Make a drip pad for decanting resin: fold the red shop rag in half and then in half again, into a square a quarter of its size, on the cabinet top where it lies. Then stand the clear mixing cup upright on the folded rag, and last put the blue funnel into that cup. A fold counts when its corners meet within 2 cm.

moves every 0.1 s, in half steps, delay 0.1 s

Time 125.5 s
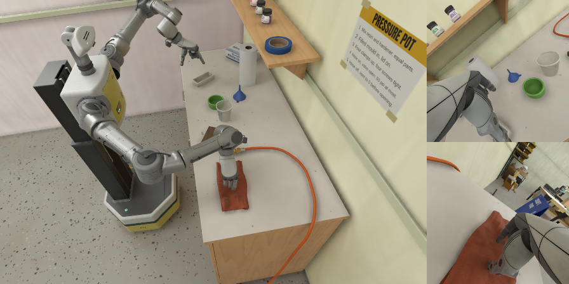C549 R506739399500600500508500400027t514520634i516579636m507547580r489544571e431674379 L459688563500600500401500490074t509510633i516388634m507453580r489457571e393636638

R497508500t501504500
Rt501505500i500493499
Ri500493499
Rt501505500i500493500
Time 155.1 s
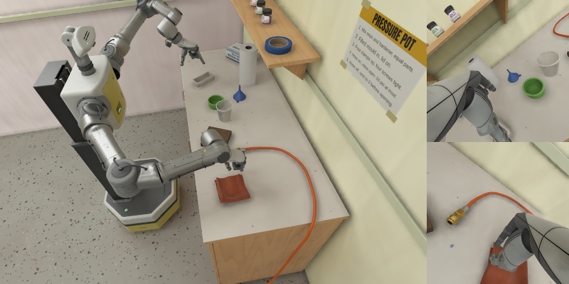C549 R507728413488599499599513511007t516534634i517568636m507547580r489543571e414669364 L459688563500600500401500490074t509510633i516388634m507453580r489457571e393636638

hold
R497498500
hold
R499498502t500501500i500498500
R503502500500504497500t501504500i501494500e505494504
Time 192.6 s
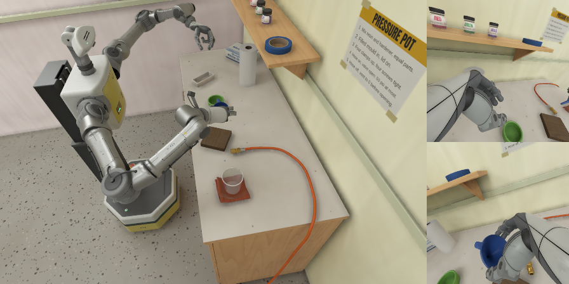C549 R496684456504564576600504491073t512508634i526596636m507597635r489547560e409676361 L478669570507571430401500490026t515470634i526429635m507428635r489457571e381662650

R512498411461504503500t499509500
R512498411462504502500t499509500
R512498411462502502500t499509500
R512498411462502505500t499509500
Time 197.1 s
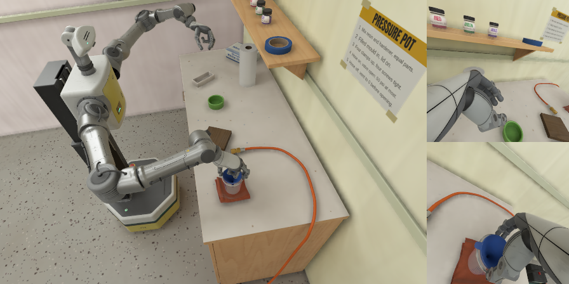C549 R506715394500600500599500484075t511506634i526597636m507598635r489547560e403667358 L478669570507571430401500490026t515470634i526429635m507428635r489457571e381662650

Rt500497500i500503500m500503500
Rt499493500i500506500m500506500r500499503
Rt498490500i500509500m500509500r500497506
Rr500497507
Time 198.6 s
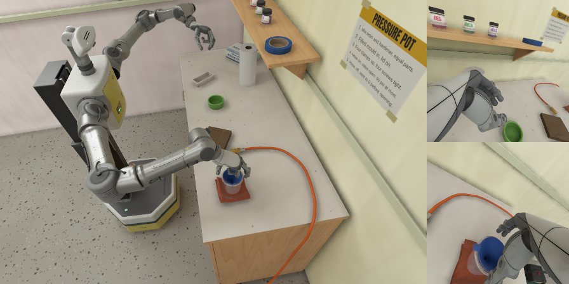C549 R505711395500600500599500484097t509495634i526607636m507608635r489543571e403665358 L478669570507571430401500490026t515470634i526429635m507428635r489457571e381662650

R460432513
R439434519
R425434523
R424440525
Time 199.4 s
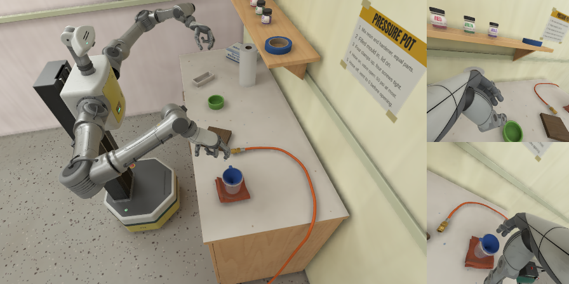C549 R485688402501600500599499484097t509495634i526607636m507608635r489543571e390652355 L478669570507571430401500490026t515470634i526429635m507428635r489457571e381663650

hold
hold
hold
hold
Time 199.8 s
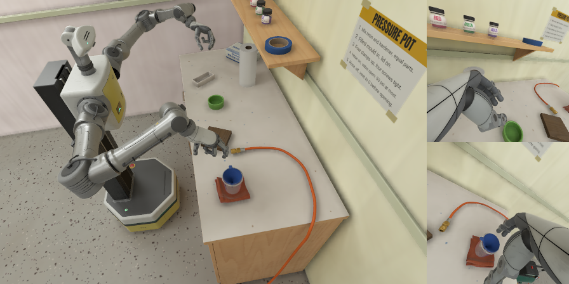C549 R485687402500600500599500484097t509495634i526607636m507608635r489543571e390651355 L478669570507571430401500490026t515470634i526429635m507428635r489457571e381663650

hold
hold
R497498500
hold
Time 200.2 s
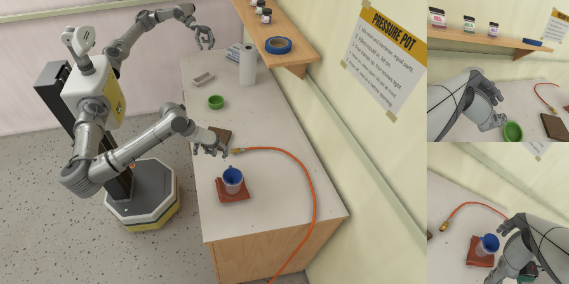C549 R485687402500600500599500484097t509495634i526607636m507608635r489543571e390651355 L478669570507571430401500490026t515470634i526429635m507428635r489457571e381663650

hold
hold
hold
hold
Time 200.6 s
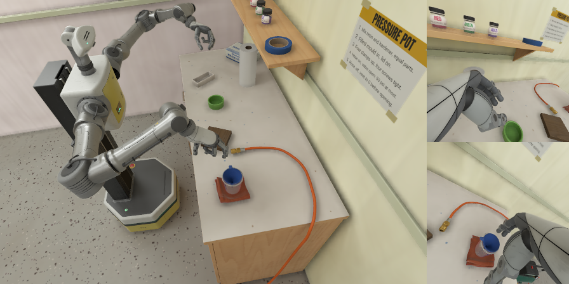C549 R485687402500600500599500484097t509495634i526607636m507608635r489543571e390651355 L478669570507571430401500490026t515470634i526429635m507428635r489457571e381663650

done
